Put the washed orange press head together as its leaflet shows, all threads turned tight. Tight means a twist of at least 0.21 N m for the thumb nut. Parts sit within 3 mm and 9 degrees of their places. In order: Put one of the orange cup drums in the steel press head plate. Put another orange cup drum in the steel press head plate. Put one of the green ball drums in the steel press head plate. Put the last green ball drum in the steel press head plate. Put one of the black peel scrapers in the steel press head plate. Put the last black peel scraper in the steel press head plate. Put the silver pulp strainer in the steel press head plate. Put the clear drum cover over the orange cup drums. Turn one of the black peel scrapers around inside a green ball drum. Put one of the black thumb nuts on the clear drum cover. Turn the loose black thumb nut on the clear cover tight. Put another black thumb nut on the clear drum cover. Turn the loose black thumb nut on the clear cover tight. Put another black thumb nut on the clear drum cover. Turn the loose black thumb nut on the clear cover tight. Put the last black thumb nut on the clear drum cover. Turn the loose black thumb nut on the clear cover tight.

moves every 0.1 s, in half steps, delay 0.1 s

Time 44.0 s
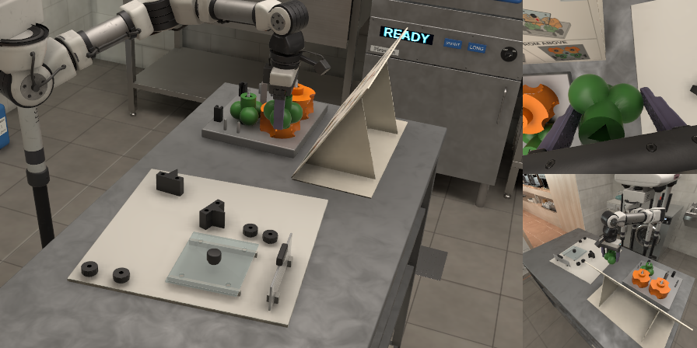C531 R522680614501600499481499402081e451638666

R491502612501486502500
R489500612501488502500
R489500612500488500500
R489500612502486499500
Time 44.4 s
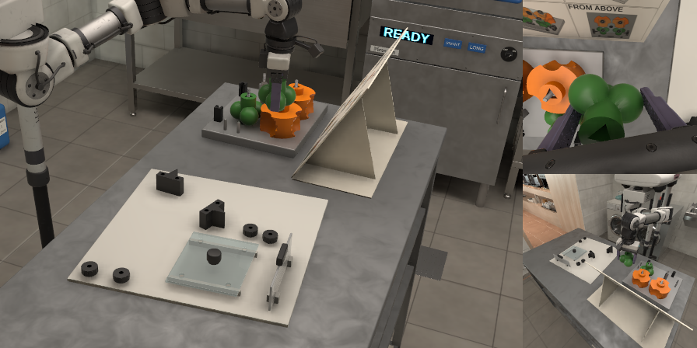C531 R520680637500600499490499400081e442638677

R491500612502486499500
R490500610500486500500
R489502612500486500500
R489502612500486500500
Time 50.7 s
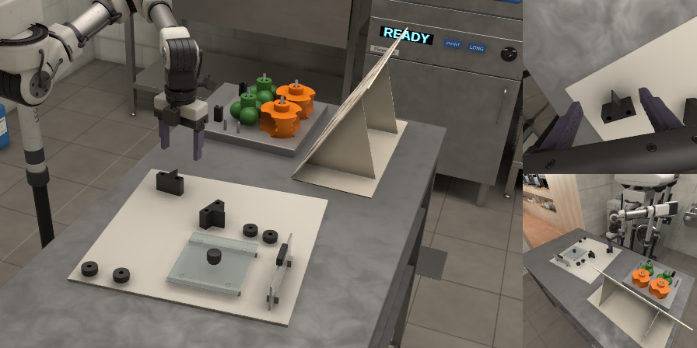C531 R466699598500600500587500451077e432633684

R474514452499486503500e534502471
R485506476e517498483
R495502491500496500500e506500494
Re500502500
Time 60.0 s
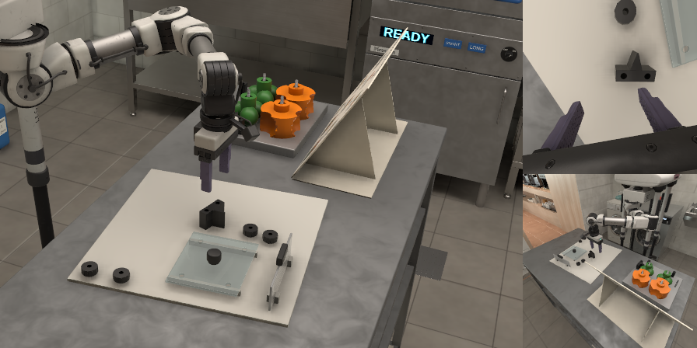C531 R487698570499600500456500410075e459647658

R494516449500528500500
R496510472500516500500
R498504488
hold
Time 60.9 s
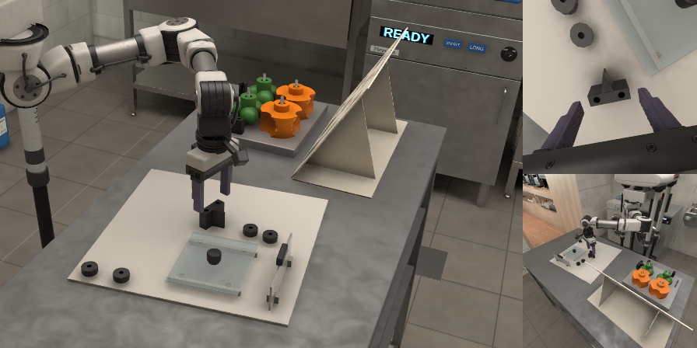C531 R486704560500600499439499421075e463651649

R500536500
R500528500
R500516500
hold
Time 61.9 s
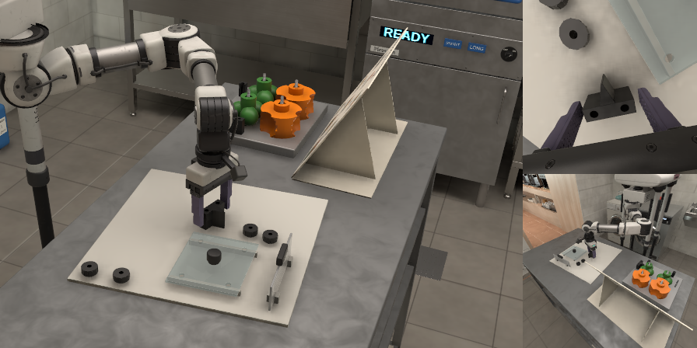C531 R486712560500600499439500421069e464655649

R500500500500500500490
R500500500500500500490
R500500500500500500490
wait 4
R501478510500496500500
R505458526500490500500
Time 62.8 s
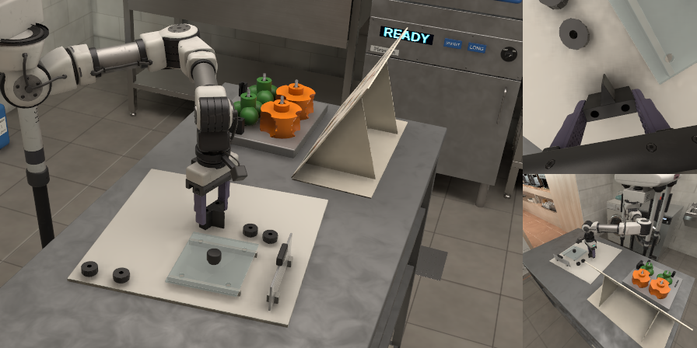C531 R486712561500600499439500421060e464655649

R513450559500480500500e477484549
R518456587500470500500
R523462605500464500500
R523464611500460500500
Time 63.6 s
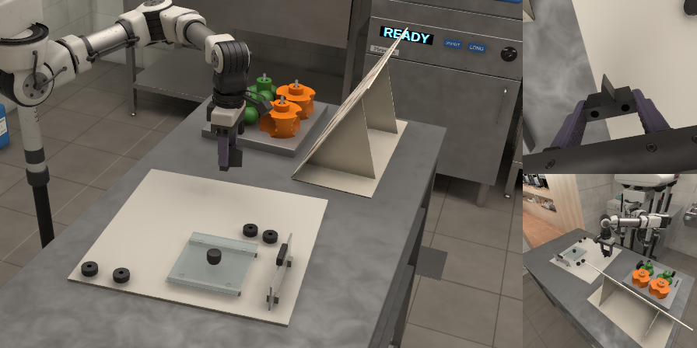C531 R494695597500600499479499402060e448648674

R523468613502462499500
R523468613503460501500
R523470611501460502500e453492536
R525470610500460500500e456496533
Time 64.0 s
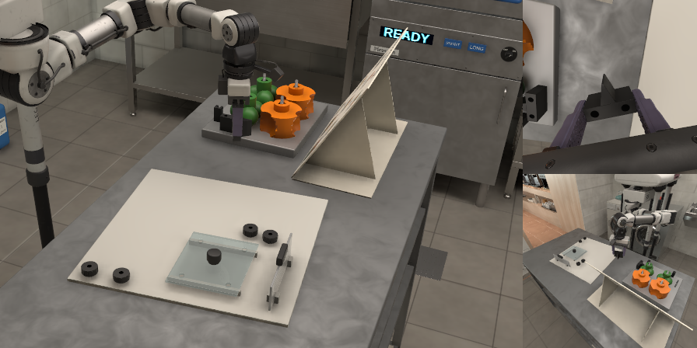C531 R499689620500600499507499400060e437645684

R525470612500460500500
R523468613502462499500
R523470613502462499500
R523470613502460499500
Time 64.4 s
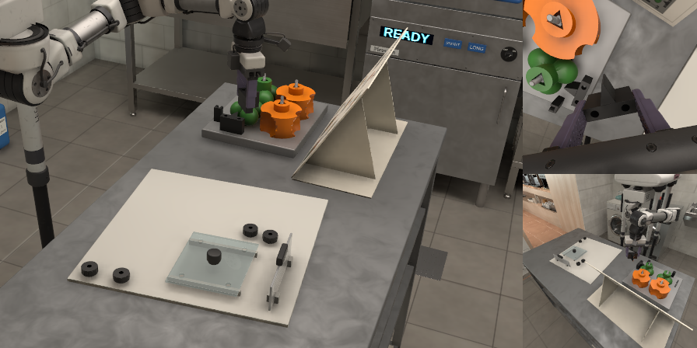C531 R503682643501600499534499406060e428643690

R523470613500460500500
R523470613500460500500
R525468612502462499500
R525468612502462499500
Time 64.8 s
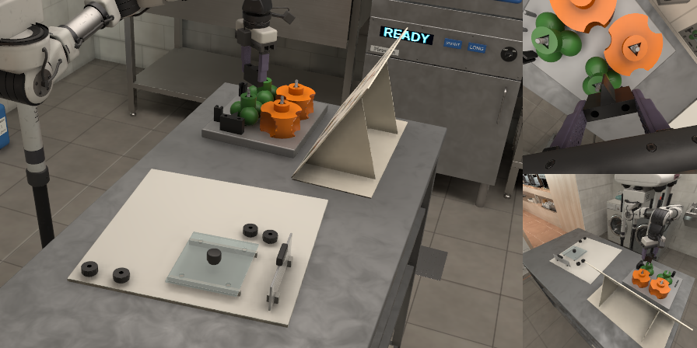C531 R508676667501600499560498420060e423640692

R523470611502460499500
R523472613502460499500
R525484612502460499500
R525502610500462500500
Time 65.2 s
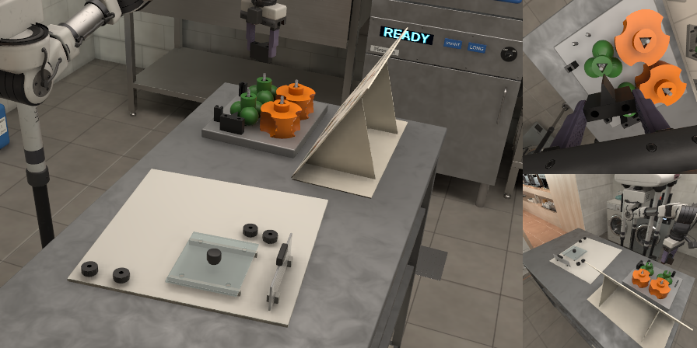C531 R513670690501600499580498439060e424637690

R522538598501466502500
R518570579502472499500
R513598553502482499500
R507604531502490499500
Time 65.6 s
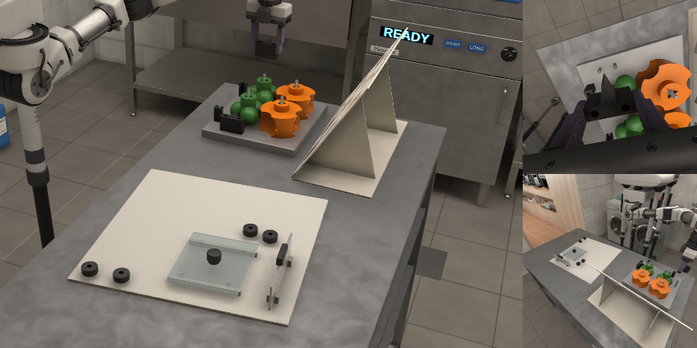C531 R517679709501600499591499459060e431640687

R505590513502494499500
R501564504
R500532500
hold
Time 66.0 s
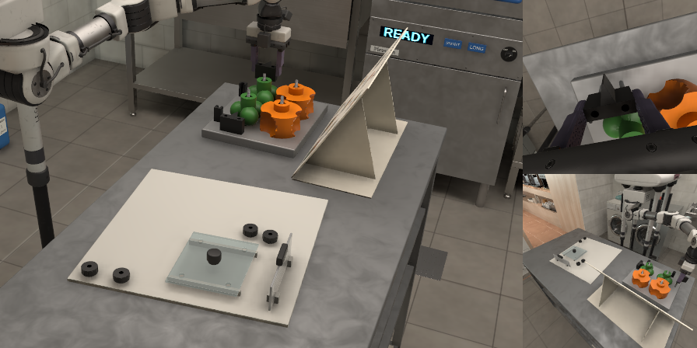C531 R518696712501600500593499463060e430649690

R502502499
hold
hold
R502506499
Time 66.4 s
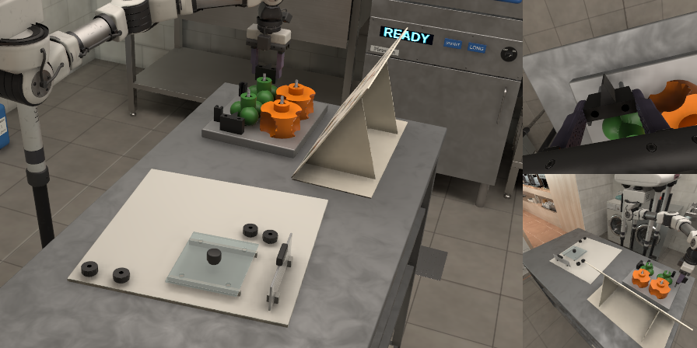C531 R518696712501600500593499463060e430650691

R503512497500502500500
R503518497
R502520499
R500528500
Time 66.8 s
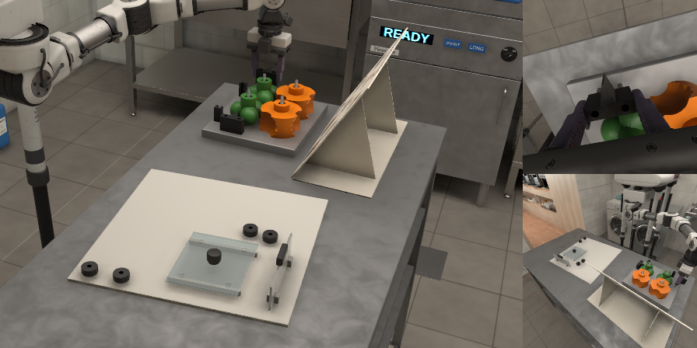C531 R518699711501600500592499462060e430651691

R500536500
R500534500
R500526500
R500512500
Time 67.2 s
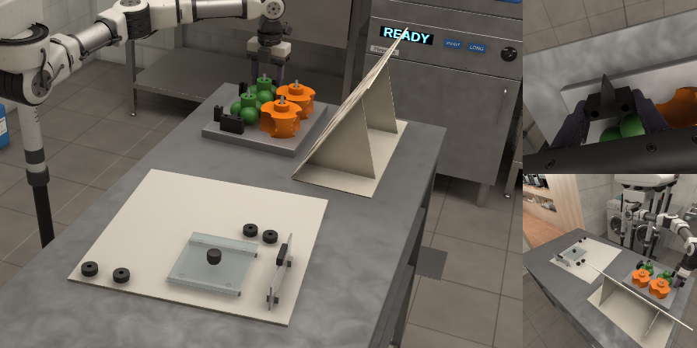C531 R519706711501600500592499462060e430654691

hold
hold
hold
R500502500500500500512
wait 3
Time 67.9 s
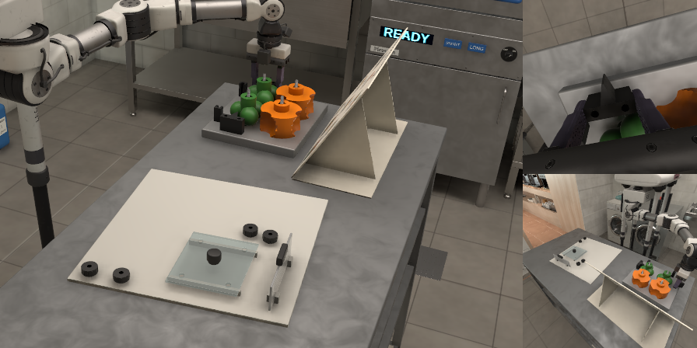C531 R518706711501600500592499462061e429655692

hold
hold
R500496500
R500474500
R500448500
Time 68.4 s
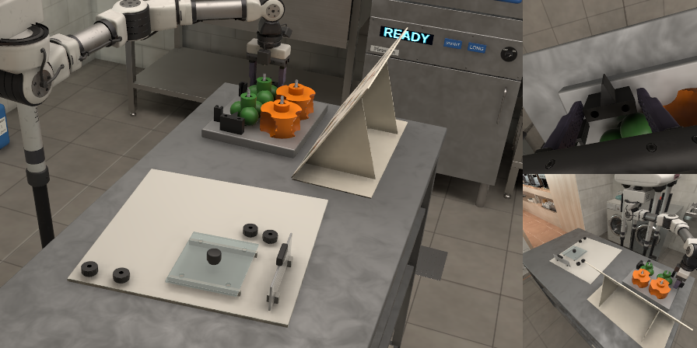C531 R518706711501600500592499462072e429655692

R500416500
R501398496
R502388487500502500500
R503390478500506500500
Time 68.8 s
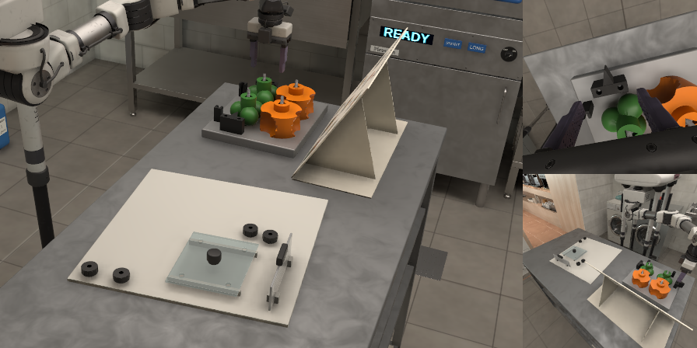C531 R518689711501600500592499462072e430647689

R502396463500508500500
R500406447500512500500
R501428425501516502500
R500452406499520503500
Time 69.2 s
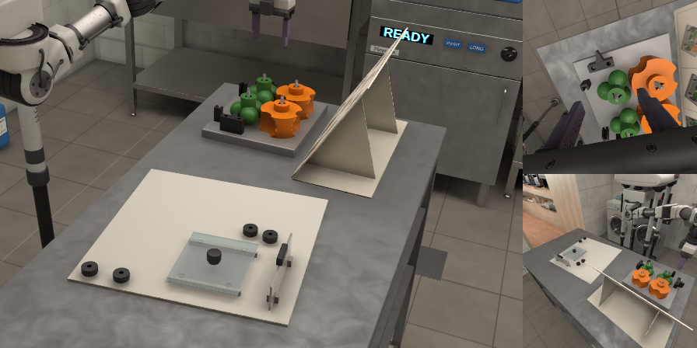C531 R519668702502600500589498455072e432637685

R500482394498522501500e496496501
R501502389500524500500
R501516389500524500500
R500518387500524500500
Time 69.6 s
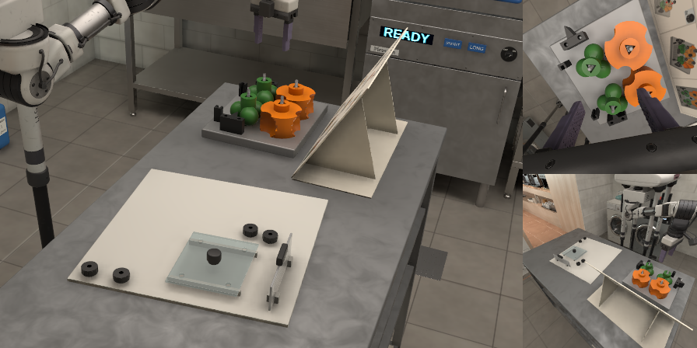C531 R519665680501600500581499442072e432634684

R500520387498522501500
R500520387498524501500
R503520389498524501500
R501518389500524500500
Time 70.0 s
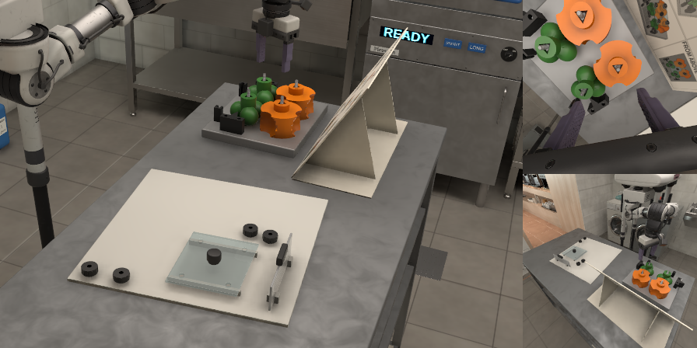C531 R519669657501600500570499429072e434635683

R501518389500524500500
R501518389500524500500
R501520389498522501500
R500520387498522501500
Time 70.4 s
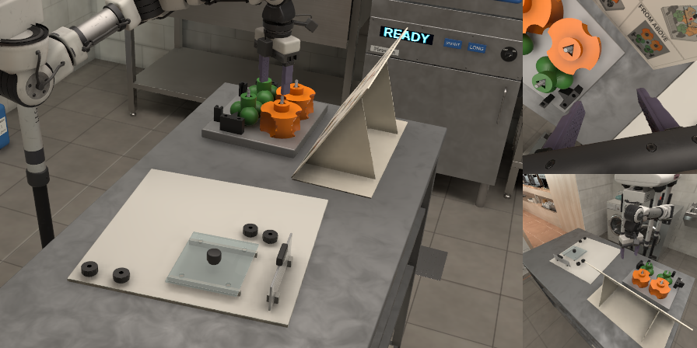C531 R519673634501600500557500418072e440636678

R500518387500524500500
R502518387500524500500
R503518389500524500500
R501518389498524501497
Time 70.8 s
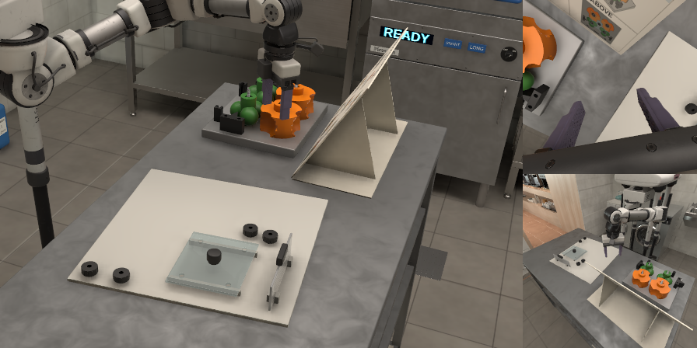C531 R519676611501600500543500410072e449637668

R501518389498524501500
R500520387500524500500
R502520387500524500500
R503518389500522500500
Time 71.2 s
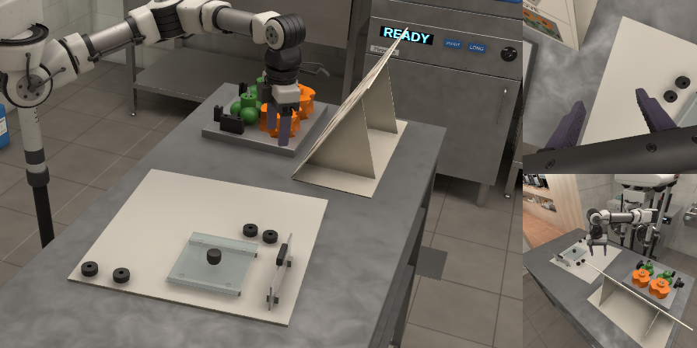C531 R519680588500600500527500404069e457638655

R501518389499522498500
R501518389499524498500
R501518389500524500500
R501518389500524500500
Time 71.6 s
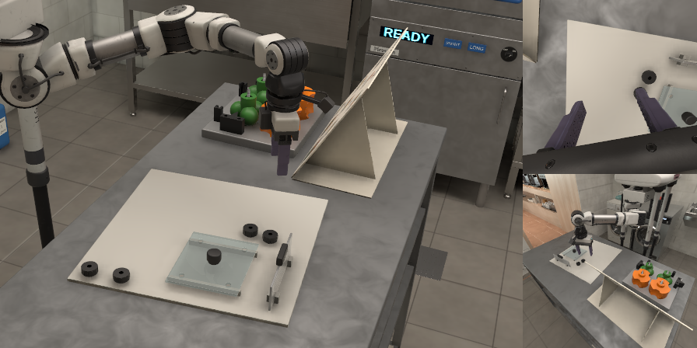C531 R520684565500600500510500401069e464640639

R500520387499524498500
R500520387499524498500
R502518387500524500500
R503518389500524500500
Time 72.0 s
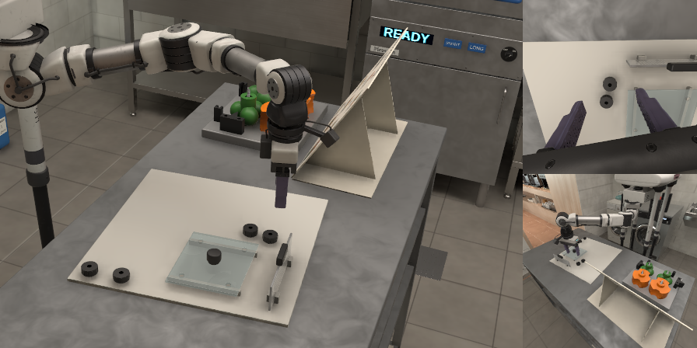C531 R520688542500600500493500400069e468643618

R502518393499522498500
R500518400499520498500
R501512419499516498500
R501508444500512500500
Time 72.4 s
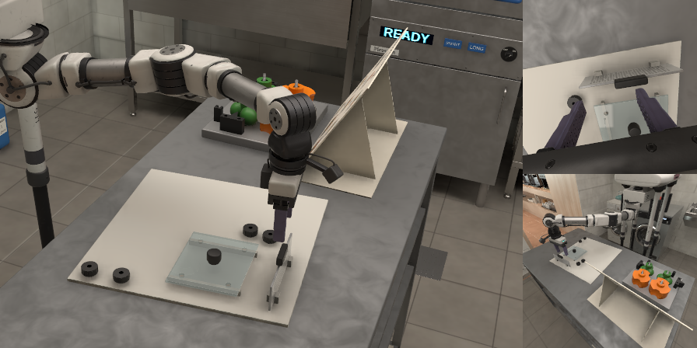C531 R520692520500600500478500402069e466646594

R503504471
hold
hold
hold
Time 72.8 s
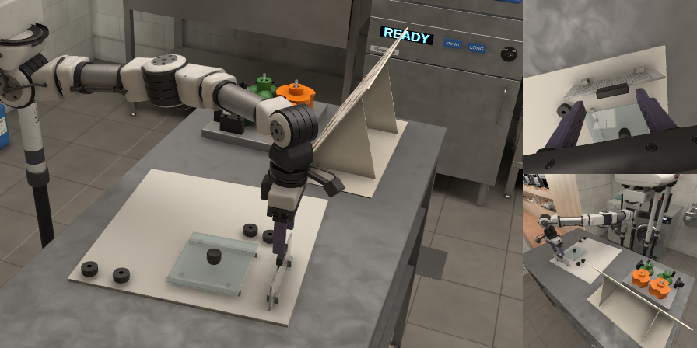C531 R520692515500600500474500403069e463647584

R501518496497502499500
R499538492
R500548494497500499500
R501540496
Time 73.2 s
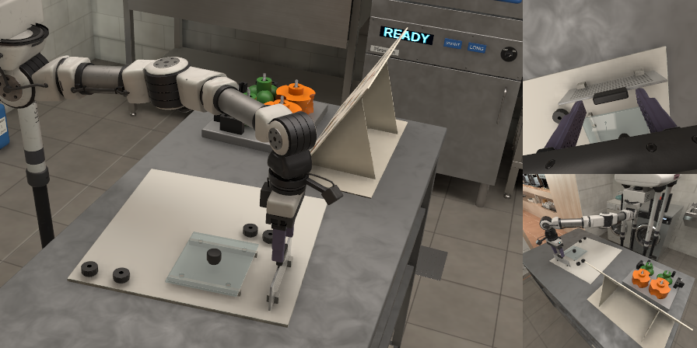C531 R520697514500600499473499404069e464649585

R500524500
R500510500
hold
R500500500500500500460
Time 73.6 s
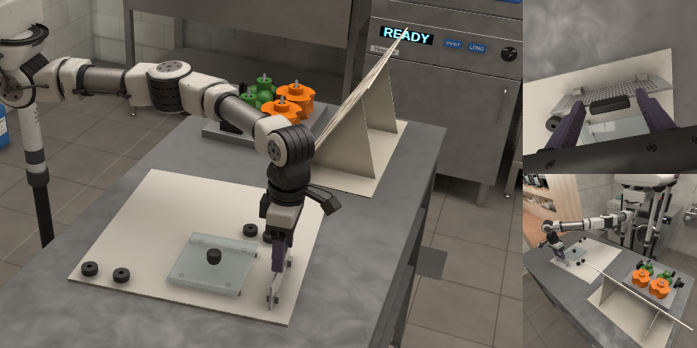C531 R520702514501600498474499403069e464652586

R500500500500500500460
R500500500500500500460
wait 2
R500498500500500500460
R499498498500500500490
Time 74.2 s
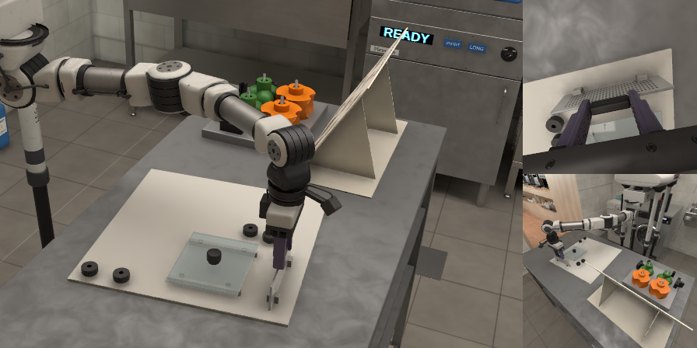C531 R520702514501600498474499403050e464652586

R499498498500500500490
R500500500500500500490
hold
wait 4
R501472502
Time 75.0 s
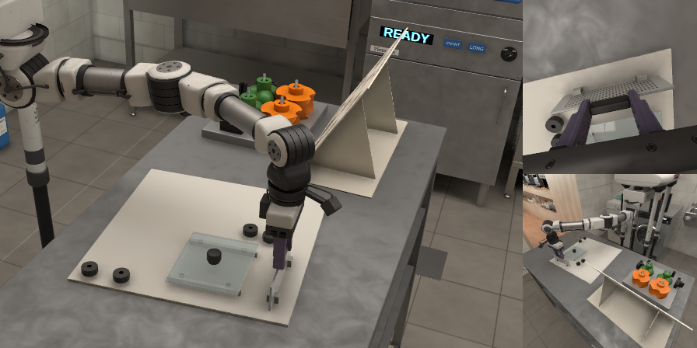C531 R520702514500600498474499403049e464652586

R499446509
R493428539
R488434574500502500500
R488444602500502500500
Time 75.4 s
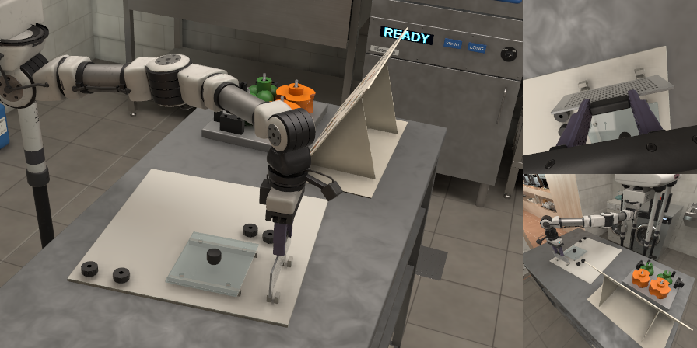C531 R519693516501600499474499404049e465647589

R485458612e515482626
R482468615503502501500e506484623
R482472617e498488620
R482472617501502502500e490484614
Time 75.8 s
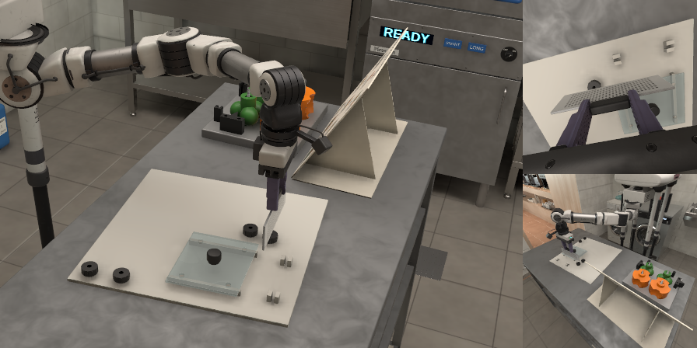C531 R516684538502600499472499404049e468642614

R483474619501502502500e483488612
R482474617
R482474617503502501500
R482474617
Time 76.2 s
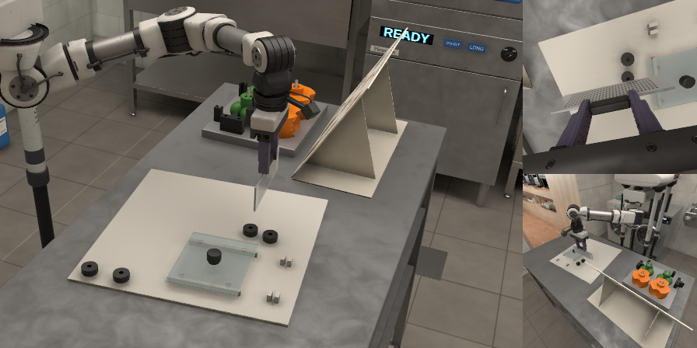C531 R513679562502600499471500404049e464639637

R482474617500504500500
R482474617500504500500
R482472617
R482474617503502501500
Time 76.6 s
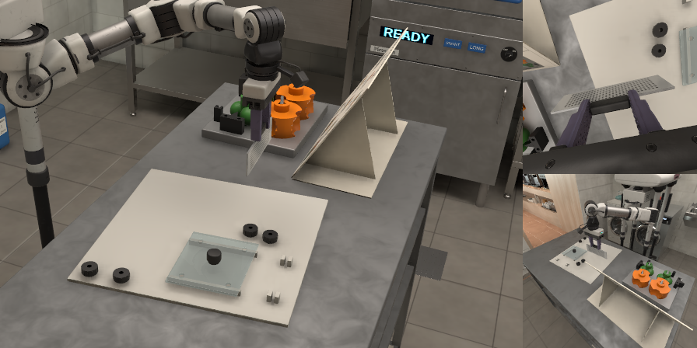C531 R509673585502600500469501405049e456637657

R482474617
R484474616e435476568
R484474616500502500500e431472563
R482474615
